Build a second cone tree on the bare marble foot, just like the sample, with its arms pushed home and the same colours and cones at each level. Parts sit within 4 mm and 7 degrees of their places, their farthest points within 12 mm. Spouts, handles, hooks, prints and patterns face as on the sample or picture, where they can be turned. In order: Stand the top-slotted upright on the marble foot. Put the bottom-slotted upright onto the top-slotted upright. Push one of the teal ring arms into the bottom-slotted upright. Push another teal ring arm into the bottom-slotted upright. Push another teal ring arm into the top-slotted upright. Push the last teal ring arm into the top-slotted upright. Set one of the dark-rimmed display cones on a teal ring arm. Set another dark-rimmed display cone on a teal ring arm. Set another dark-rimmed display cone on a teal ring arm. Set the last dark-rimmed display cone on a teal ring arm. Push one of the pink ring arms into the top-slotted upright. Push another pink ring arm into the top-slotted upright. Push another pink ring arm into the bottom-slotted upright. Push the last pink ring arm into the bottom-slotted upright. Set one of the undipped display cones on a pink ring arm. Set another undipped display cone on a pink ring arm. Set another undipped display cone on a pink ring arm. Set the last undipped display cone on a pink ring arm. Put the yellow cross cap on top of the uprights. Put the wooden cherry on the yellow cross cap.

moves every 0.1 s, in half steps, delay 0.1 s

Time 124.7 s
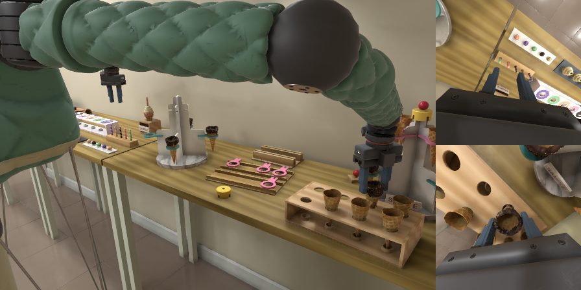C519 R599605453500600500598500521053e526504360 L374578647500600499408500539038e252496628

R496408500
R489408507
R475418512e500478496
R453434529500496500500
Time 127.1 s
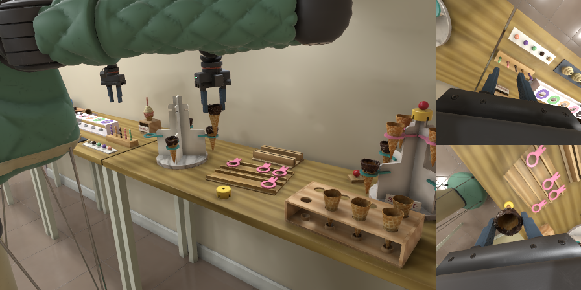C519 R491565526500600499588500548053e542493409 L374579648500600499408500539038e252496628

R409500595502492502500e500504651 Le515490511
R410504593502492500500e494508647
R412502591502492500500e482510648
R409498595502490500500e474506651
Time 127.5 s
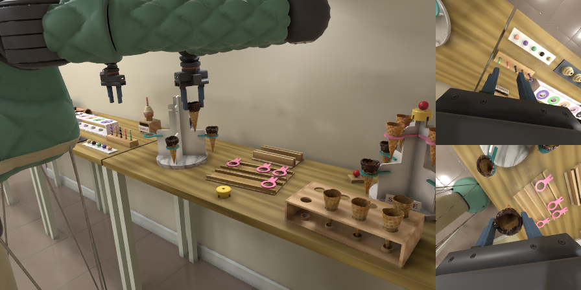C519 R472566547500600500585500553053e542493439 L374578648500600499408500539038e252495628

R410502593500492500500e466512648
R411500595500492500500e459510643 Le513498509
R411502595502492502500e453514635
R411500595502492502500e444514634
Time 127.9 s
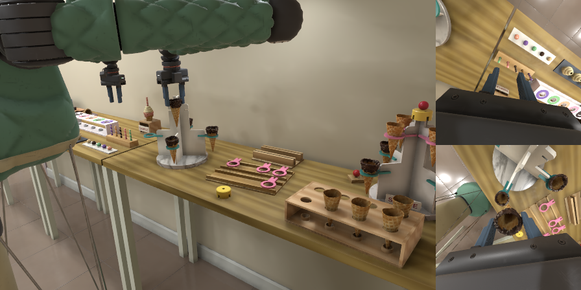C519 R453567567500600499582500558053e536494469 L374579648500600499408500539038e252495628

R411498595502492500500e440512628
R410502593502490500500e434514625
R412506591502490500500e429516617
R418506586502492500500
